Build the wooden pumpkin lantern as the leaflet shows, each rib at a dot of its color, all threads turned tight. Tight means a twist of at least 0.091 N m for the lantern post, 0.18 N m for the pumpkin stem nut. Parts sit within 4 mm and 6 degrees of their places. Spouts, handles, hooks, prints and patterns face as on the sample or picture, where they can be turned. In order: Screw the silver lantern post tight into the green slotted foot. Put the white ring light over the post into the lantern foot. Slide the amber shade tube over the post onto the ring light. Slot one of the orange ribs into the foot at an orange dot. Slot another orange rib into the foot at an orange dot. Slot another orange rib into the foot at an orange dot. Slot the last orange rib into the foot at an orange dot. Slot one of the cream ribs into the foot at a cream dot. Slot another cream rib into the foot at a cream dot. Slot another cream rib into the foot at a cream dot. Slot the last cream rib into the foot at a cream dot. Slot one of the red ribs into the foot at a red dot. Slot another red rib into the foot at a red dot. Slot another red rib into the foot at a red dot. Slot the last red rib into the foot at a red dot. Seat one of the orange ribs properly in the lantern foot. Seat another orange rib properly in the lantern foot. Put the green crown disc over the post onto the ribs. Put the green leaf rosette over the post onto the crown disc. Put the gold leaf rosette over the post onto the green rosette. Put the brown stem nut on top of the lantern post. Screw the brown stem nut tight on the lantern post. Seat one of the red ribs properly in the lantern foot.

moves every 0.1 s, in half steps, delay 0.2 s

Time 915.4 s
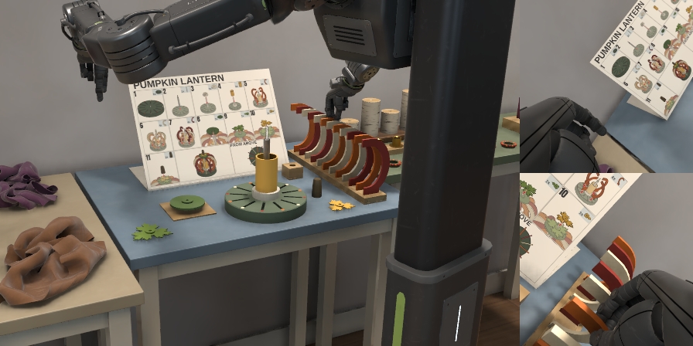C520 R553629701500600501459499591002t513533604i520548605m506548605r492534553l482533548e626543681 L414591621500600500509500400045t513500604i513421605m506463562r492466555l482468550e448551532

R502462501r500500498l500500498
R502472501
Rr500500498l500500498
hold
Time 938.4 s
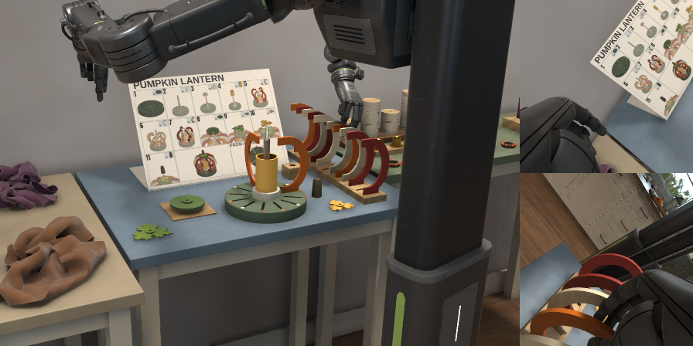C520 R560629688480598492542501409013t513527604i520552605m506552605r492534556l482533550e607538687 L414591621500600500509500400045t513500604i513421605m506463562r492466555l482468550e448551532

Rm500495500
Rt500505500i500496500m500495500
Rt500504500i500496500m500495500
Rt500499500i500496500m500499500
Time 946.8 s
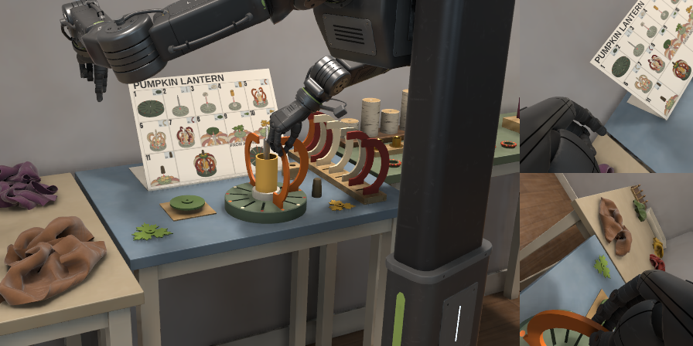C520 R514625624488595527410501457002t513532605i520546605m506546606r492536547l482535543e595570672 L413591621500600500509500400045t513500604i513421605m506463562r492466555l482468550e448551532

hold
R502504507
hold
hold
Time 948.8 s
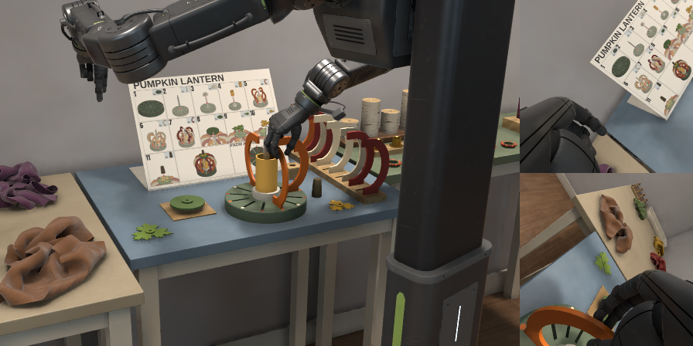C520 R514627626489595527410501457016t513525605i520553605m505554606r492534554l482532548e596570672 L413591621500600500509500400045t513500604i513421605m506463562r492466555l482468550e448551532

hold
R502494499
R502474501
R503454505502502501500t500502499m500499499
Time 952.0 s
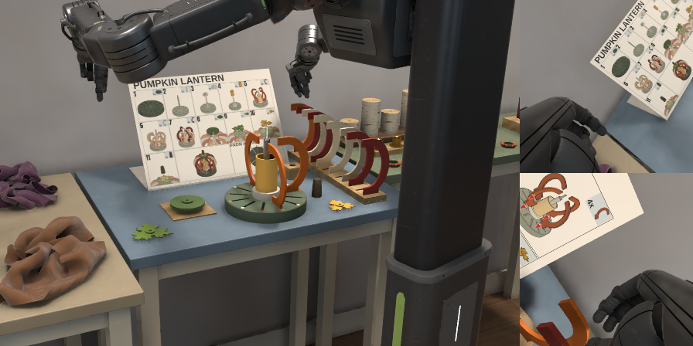C520 R534620738531594516455500589014t513526605i520552605m505552605r492534555l482532550e599556681 L414591621500600500509500400045t513500604i513421605m506463562r492466555l482468550e448551531

hold
hold
hold
hold
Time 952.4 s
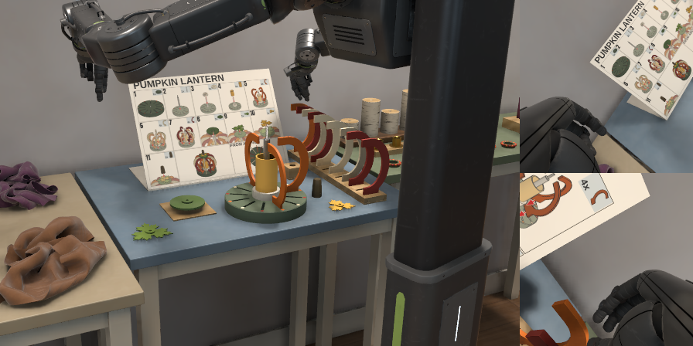C520 R535623740531594515458500591014t513526605i520552605m505552605r492534555l482532550e596558680 L414591621500600500509500400045t513500604i513421605m506463562r492466555l482468550e448551531

hold
hold
R501498496
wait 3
R502512501
R504524501498500499500
R502534501
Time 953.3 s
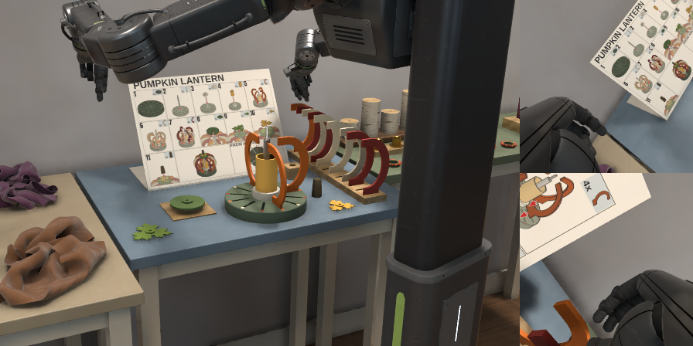C520 R535623740531594515458499591014t513526605i520552605m505552605r492534555l482532550e596558680 L414591621500600500509500400045t513500604i513421605m506463562r492466555l482468550e448551531

R502534499
R502530499
R502522499
R502514499
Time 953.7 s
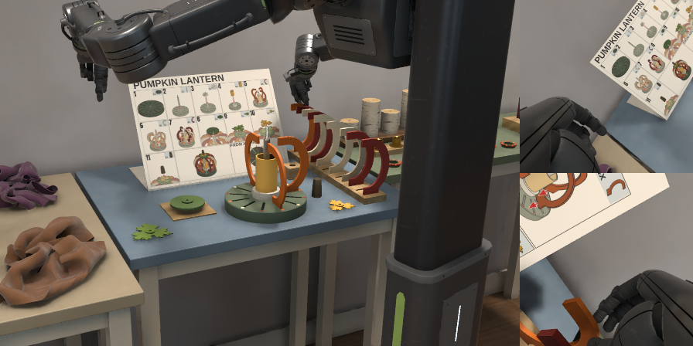C520 R535627740531594514458500591014t513526605i520552605m505552605r492534555l482532550e594559679 L414591621500600500509500400045t513500604i513421605m506463562r492466555l482468550e448551531

hold
hold
Rt500503500i500497500m500498500
Rt500506500i500495500m500496500
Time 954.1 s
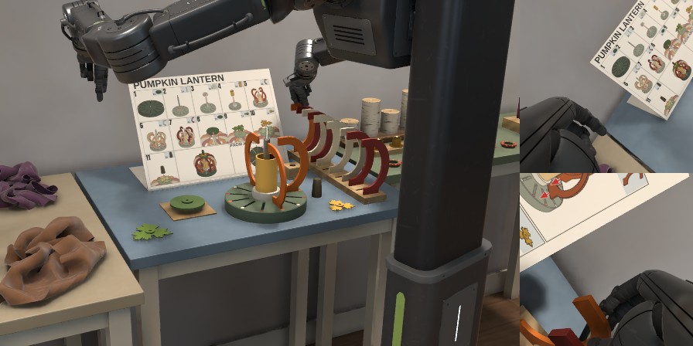C520 R535630740531594514458500591014t513526605i520552605m505552605r492534555l482532550e593561678 L414591621500600500509500400045t513500604i513421605m506463562r492466555l482468550e448551531

Rm500496500
Rt500506500i500495500m500495500
Rt500505500i500495500m500495500
Rt500501500i499499500m500495500
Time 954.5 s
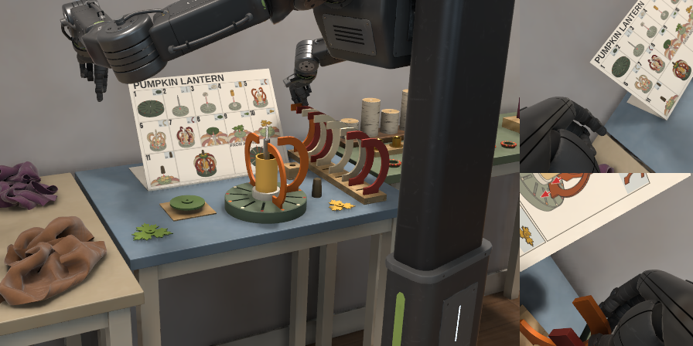C520 R535630740531594514458500591006t513530605i520548605m505549605r492534555l482532550e593561678 L413591621500600500509500400045t513500604i513421605m506463562r492466555l482468550e448551531

Rt500506498i499498499m500499499
Rt501511496i498496498m500498498r500500498l500501499
R502498499t501515494i499494498m500497497l501500498
R502486499m500495497r500500497
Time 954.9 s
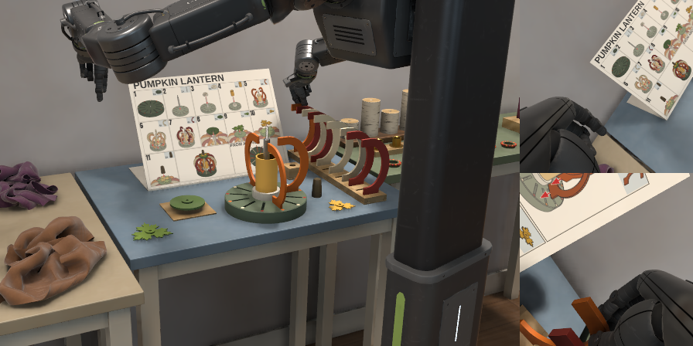C520 R535630740531594514458500591003t513531606i520547606m505546606r492534555l482532550e593561678 L413591621500600500509500400045t513500604i513421605m506463562r492466555l482468550e448551531

R502472499i499493497m500494497l501500498
R502462499t501512496i498492497r500500498l501500498e507482512
R502460499r500500498
R502470499i498493498r500500498l500500498
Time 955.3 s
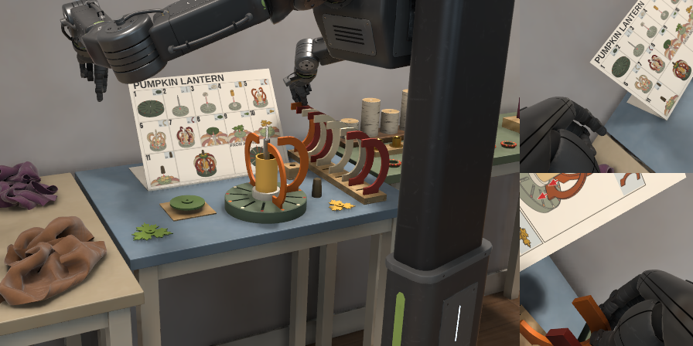C520 R535629741531594514458500591002t513533604i521547606m506547605r492534553l483533548e594560678 L413591621500600500509500400045t513500604i513421605m506463562r492466555l482468550e448551531

R502482499
Rt502513495r500500498l500500498
hold
hold
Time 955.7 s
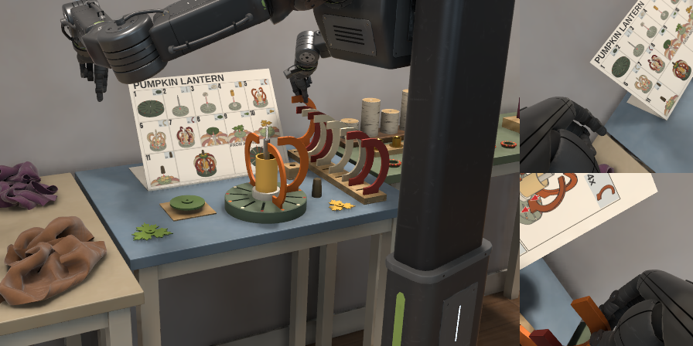C520 R535624741531594514458500591002t513533605i520546606m506547605r492534551l483533546e596558680 L414591621500600500509500400045t513500604i513421605m506463562r492466555l482468550e448551531

R499478496r500501498l500501499
R494460492500494500500
R482456484500484500500
R467464476500474500500
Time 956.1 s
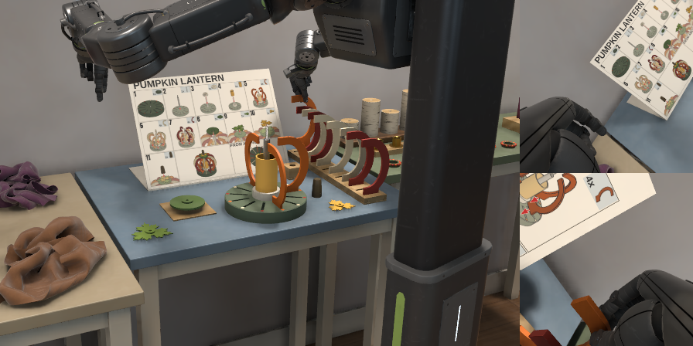C520 R535623740531594514458500591002t513533605i520546606m506547605r492534549l483533544e596557680 L413591621500600500509500400045t513500604i513421605m506463562r492466555l482468550e448551531

R454472466499462502500r499501499l500501499
R441476458499456502500
R436476454498450501500
R435476452498448501500
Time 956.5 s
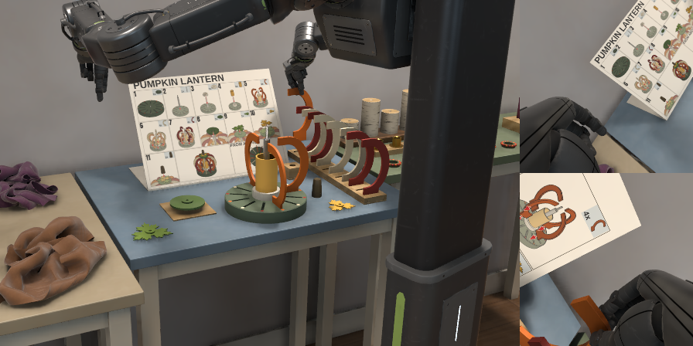C520 R530617738530594518448500585002t513533605i520546606m506547605r492534548l482534543e598555681 L414591621500600500509500400045t513500604i513421605m506463562r492466555l482468550e448551531

R435476452498448501500e490486505
R433476451499448504500e486484506
R435476452499448504500
R437476451498448501500
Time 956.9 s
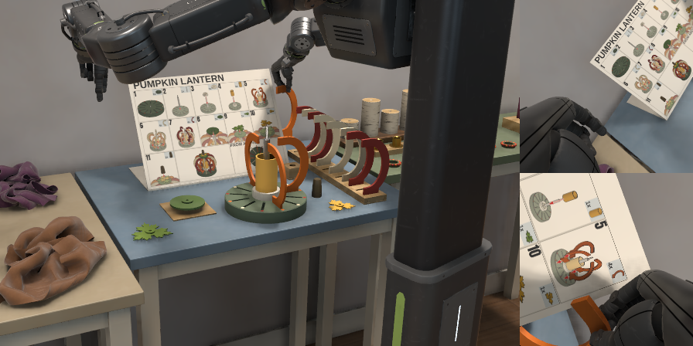C520 R520614731523594524427501568002t513533605i520546606m506547605r491535547l482535543e597554682 L413591621500600500509500400045t513500604i513421605m506463562r492466555l482468550e448551531

R440476449498448501500
R444476448498448501500
R449474446498446501500
R455474445498446501500
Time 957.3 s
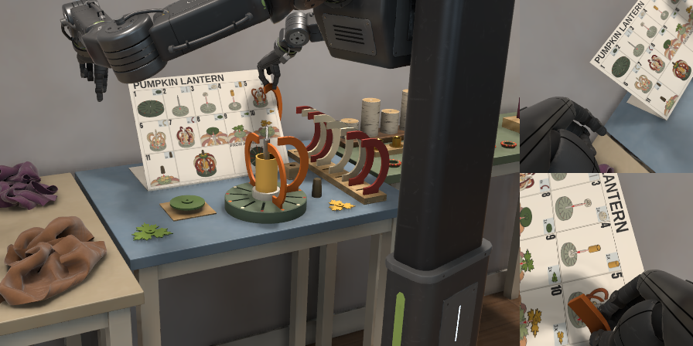C520 R509611723515595529411501545002t513533605i520547606m506547605r491535547l482535543e595552683 L413591621500600500509500400045t513500604i513421605m506463562r492466555l482468550e448551531

R458476442498446501500
R461476441497448503500
R461476439498448501500
R463476439498448501500
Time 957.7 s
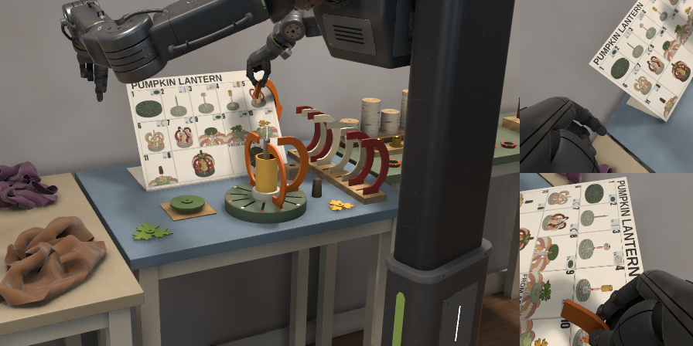C520 R501607715507595531402501518002t514533605i520548606m506546604r491535547l482535543e593550683 L414591621500600500509500400045t513500604i513421605m506463562r492466555l482468550e448551531

R463474439498448501500
R463474439498448501500t499513496i498491496m499497499r500501500
R465474440498448501500
R468474439498446501500
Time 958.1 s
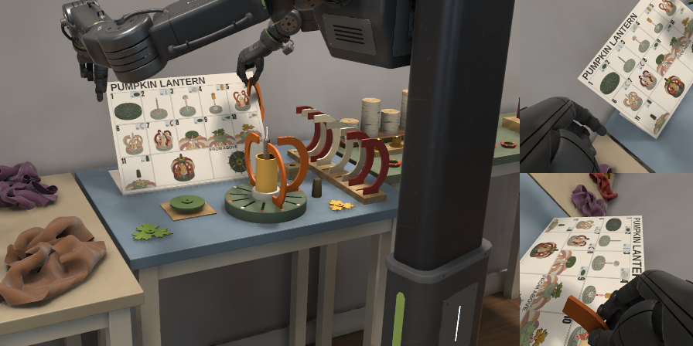C520 R495604706497595530401501490002t515532605i520548606m506545604r491535547l482535543e591548684 L414591621500600500509500400045t513500604i513421605m506463562r492466555l482468550e448551531

R470476437496446499500
R475476435496446499500t498512496i499491497m500495498e468492497
R478476433498446499500e468494497
R482478434498450501500e470496495
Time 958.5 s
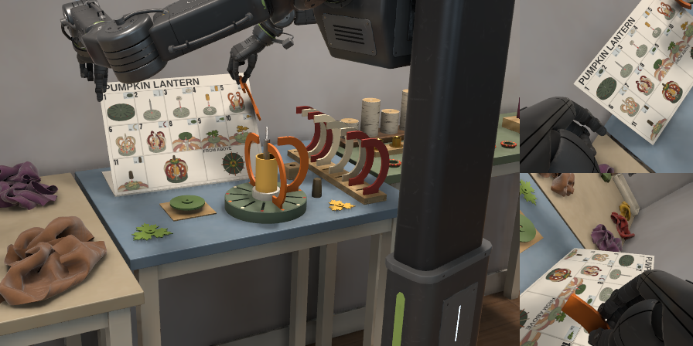C520 R489600697489596527407500462003t514533605i520549606m505547606r491536547l482535543e587547684 L414591621500600500509500400045t513500604i513421605m506463562r492466555l482468550e448551531

R489484453498464501500
R496490472498478501500
hold
hold
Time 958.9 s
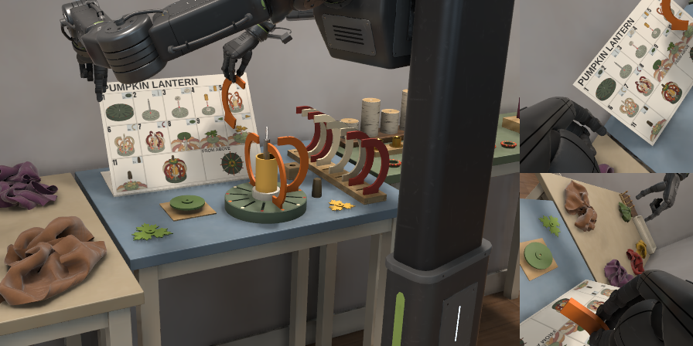C520 R485597688484596523419500441002t513533605i520546606m505547606r491536547l482535543e583546683 L413591621500600500509500400045t513500604i513421605m506463562r492466555l482468550e448551531

hold
Rt500513495m499494497
hold
hold
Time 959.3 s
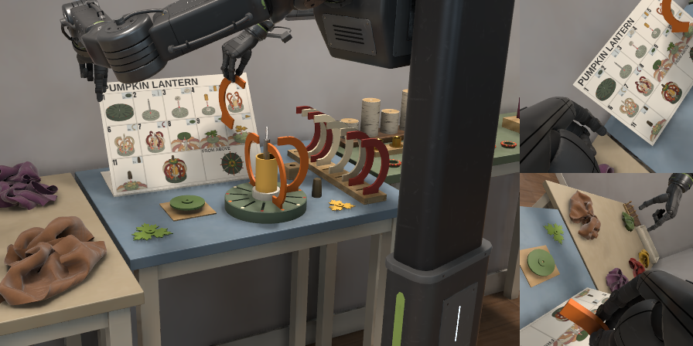C520 R485596685482596521423499436002t513532605i520546605m505547606r491536547l482535543e582546683 L413591621500600500509500400045t513500604i513421605m506463562r492466555l482468550e448551531

R504498499
hold
hold
R500492479500484500500
R493484458500468500500
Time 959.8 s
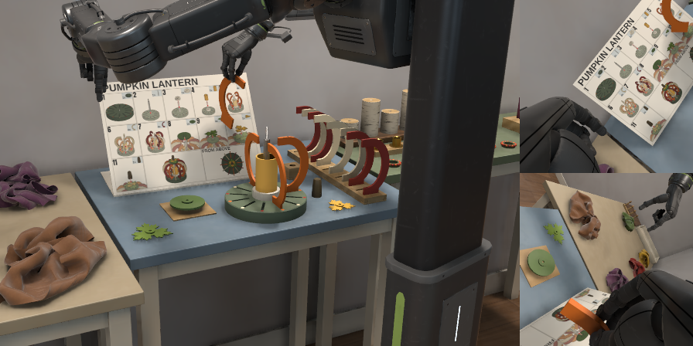C520 R485596685482596521423499436002t513532605i520546605m505547606r491536547l482535543e582546683 L413591621500600500509500400045t513500604i513421605m506463562r492466555l482468550e448551531

R488478440499456498500
R484476433499450498500
R485476431498448499500
R487476430498448499500
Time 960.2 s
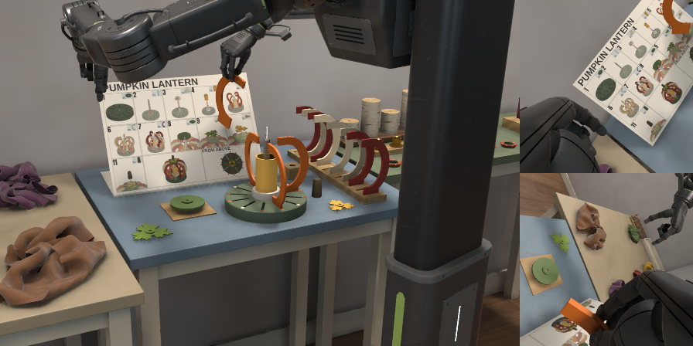C520 R484595681480596519432500427002t513532605i520546605m505547606r491536547l482535543e580546683 L414591621500600500509500400045t513500604i513421605m506463562r492466555l482468550e448551531

R491476429498448499500
R496476426498448499500
R503476424499448498500
R506476421499448498500e459478490
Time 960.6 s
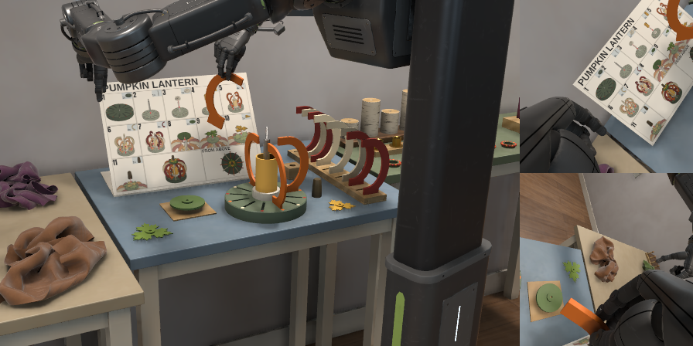C520 R481591670476596512455500411002t513532605i520546605m505547606r491536547l482535543e574546681 L413591621500600500509500400045t513500604i513421605m506463562r492466555l482468550e448551531

R511476420499448498500e458464494
R511476420499446498500e458452494
R513474418499446498500e455448491
R513474418499448498500e451446488
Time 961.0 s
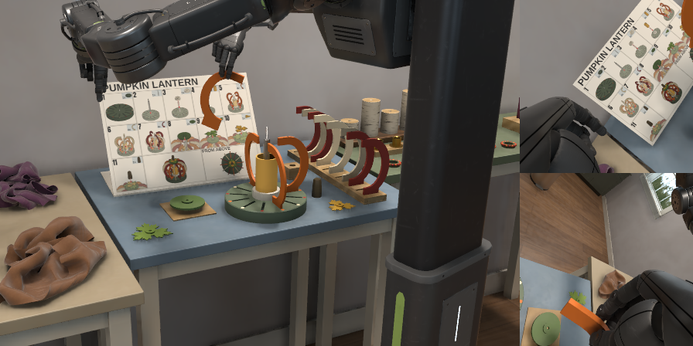C520 R481588659475597505478500402002t513532605i520546605m505547606r491536547l482535543e568543679 L413591621500600500509500400045t513500604i513421605m506463562r492466555l482468550e448551531

R513476418499448498500e451444484
R513478420499450498500e448448479
R513490427499452498500e449458475
R513508439501460498500e457472475
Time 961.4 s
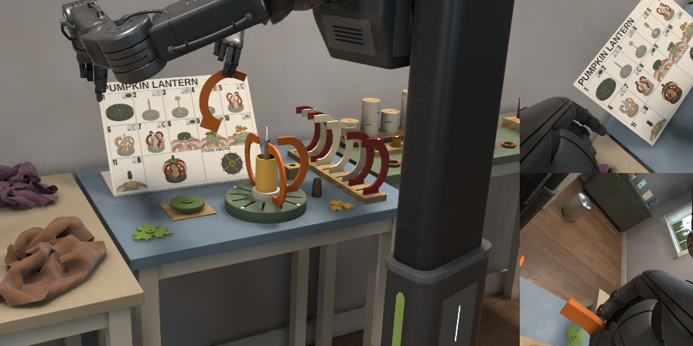C520 R482584644476597497510499400002t513532605i520546605m505547606r491536547l482535543e561535678 L413591621500600500509500400045t513500604i513421605m506463562r492466555l482468550e448551531

R514546458500472500500e469504478
R517584478500482500500e480532482
R517616492t499512495i499495498e489556482
R518634501e493572479
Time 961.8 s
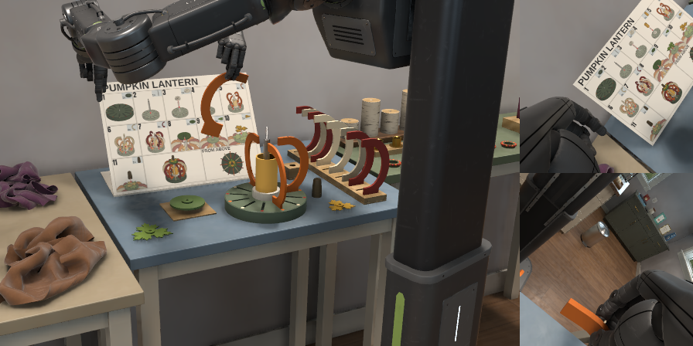C520 R484585634478597492532499405002t513532605i520546605m505547606r491536547l482535543e554529675 L413591621500600500509500400045t513500604i513421605m506463562r492466555l482468550e448551531

R518642503e495576476
R518640503
R514618502
R512592501
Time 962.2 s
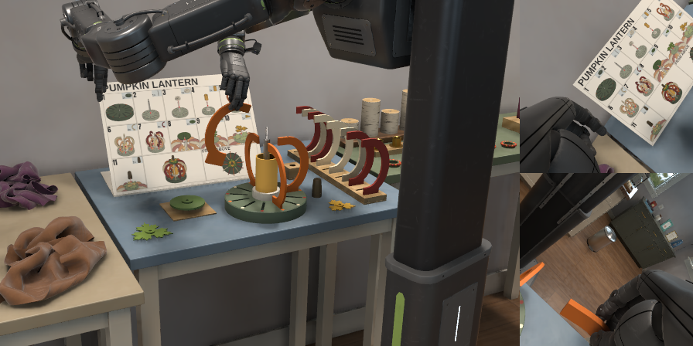C520 R486601633479597490536499407002t512532605i520546605m505547605r491536547l482535543e553539672 L413591621500600500509500400045t513500604i513421605m506463562r492466555l482468550e448551531

R508556500
hold
R504510501
hold
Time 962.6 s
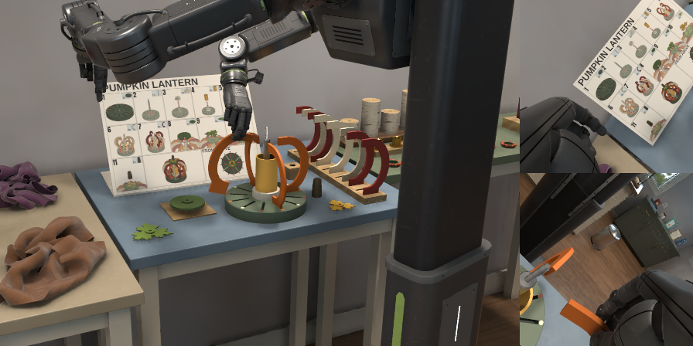C520 R487621634479597490536499407002t512532605i520546605m505547605r491536547l482535543e553548668 L413591621500600500509500400045t513500604i513421605m506463562r492466555l482468550e448551531

hold
hold
R504498499
R507498496 B502500500
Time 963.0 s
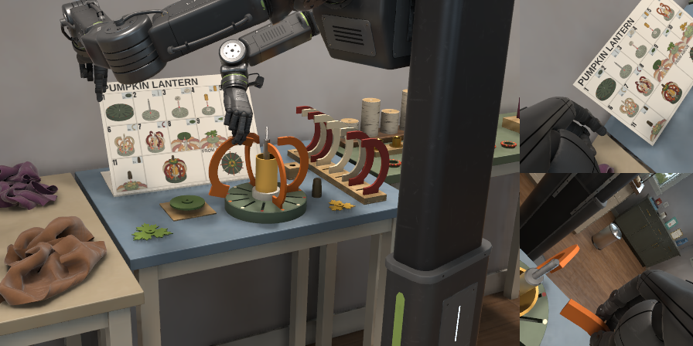C520 R488622634479597491536499407002t512532605i520546605m505547605r491536547l482535543e553549667 L413591621500600500509500400045t513500604i513421605m506463562r492466555l482468550e448551531

R512498493m500493497 B504501500
R515498490 B507502500
R520500487 B510503500
R526500483 B512503500
R531500480 B513503500
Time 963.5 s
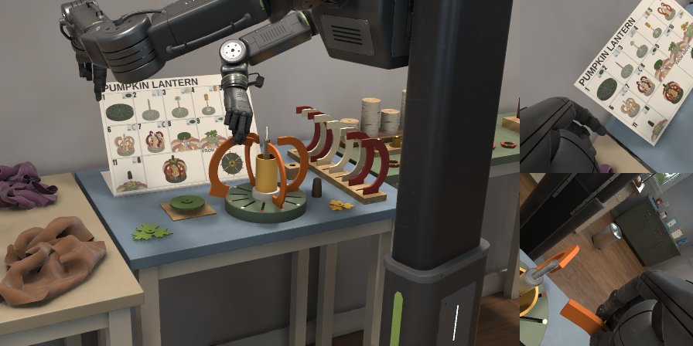C520 R488622634479597491536499407002t512532605i520546605m505547605r491536547l482535543e552549669 L412591622500600500509500400045t513500604i513421605m506463562r492466555l482468550e447551533

R533498478e518494516 B514504500
R536498477e516490515 B514504500
R534498477 B513503500
R531498480 B512503500
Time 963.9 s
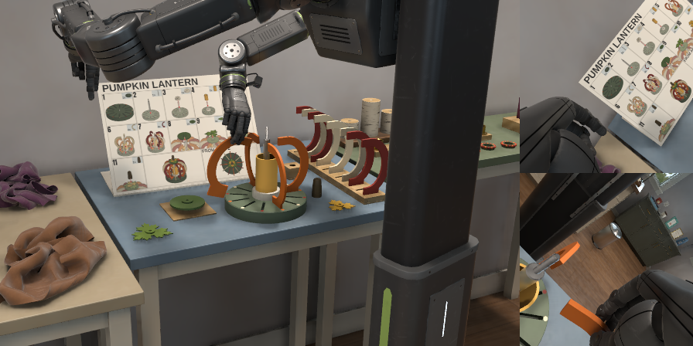C520 R487622635479597491536499407002t512532605i520546605m505547605r491536547l482535543e551549675 L407591625500600500509500400045t513500604i513421605m506463562r492466555l482468550e442551536

R528498483 B510503500
R523498486 B507502500
B504501500
hold
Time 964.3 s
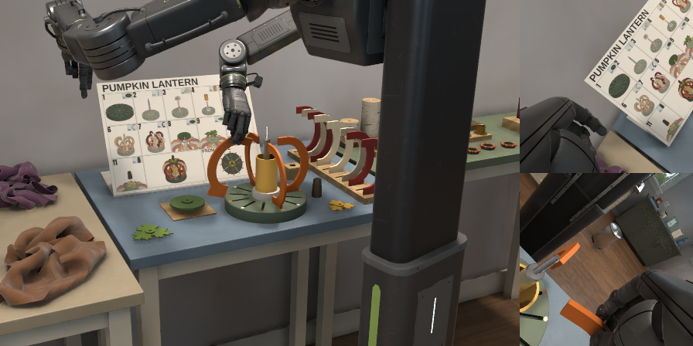C520 R487622635479597491536499407002t512532605i520546605m505547605r491536547l482535543e549548680 L403591628500600500509500400045t513500604i513421605m506463562r492466555l482468550e438551539

hold
hold
hold
R502498501
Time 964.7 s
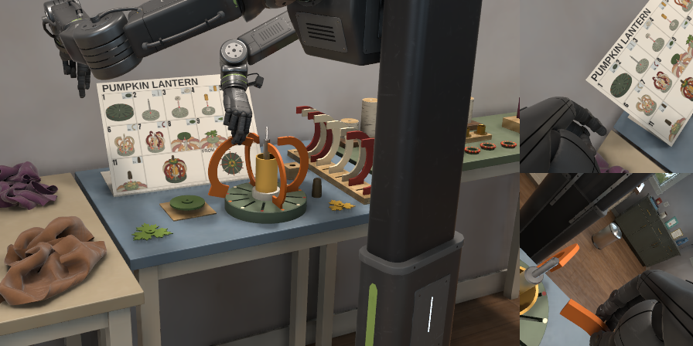C520 R487622634479597491536499407002t512532605i520546605m505547605r491536547l482535543e549548681 L402591629500600500509500400045t513500604i513421605m506463562r492466555l482468550e437551539

hold
hold
hold
R502496499502500494500
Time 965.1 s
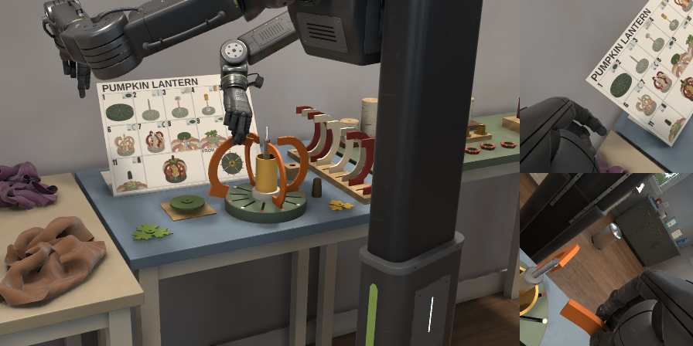C520 R487622634479597491536499407002t512532605i520546605m505547605r491536547l482535543e549548681 L402591629500600500509500400045t513500604i513421605m506463562r492466555l482468550e437551539

R502492499503500488500
R501490498505500483500t501513496i499496499m499493496
R501490498506502479500
R501490496507502477500
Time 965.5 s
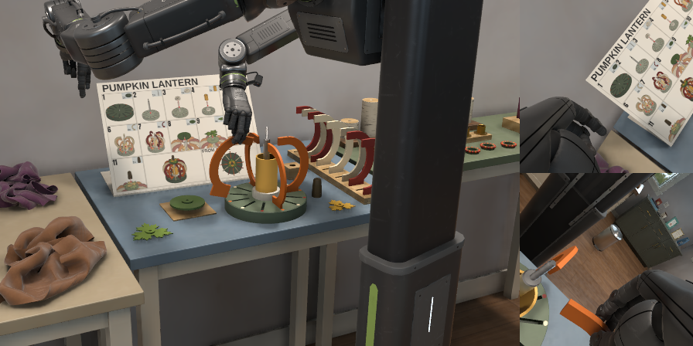C520 R487622634482598492536499407002t512532605i520546605m505547605r491536547l482535543e548547681 L402591629500600500509500400045t513500604i513421605m506463562r492466555l482468550e437551539

R501488496507502477500
R501488496507500477500t500513495m501495497
R501490498506500479500
R501494496506500479500
